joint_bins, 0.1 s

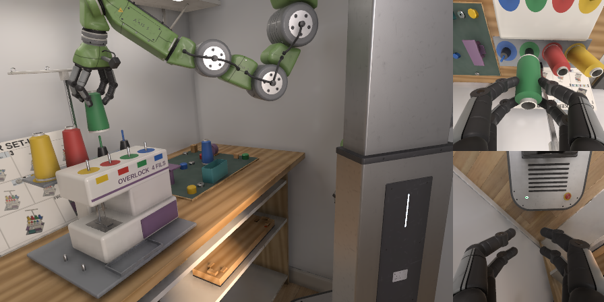R joints -28 -47 41 75 23 -82 -39, 229 -118 650, 0 0 -100, 0 100 0, 40, tips 18 -28 146, 18 28 147, -18 28 147, -18 -28 147. L joints 91 30 74 23 75 -146 -71, 131 764 1174, 25 24 -94, -70 72 0, 29, tips 19 22 146, 18 -23 146, -18 -20 145, -18 20 145. Torso joints 742. Base. Camera -758 586 1236, 94 -20 -27, -22 -97 -7

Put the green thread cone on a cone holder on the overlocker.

128 128 128 128 128 128 128 81 128 128 128 128 128 128 128 128 128 128 128 128 128 123 129 133 126 130 126 29 128 128 128 128 128 128 128 128 128 128 128 128 128 128 128 128
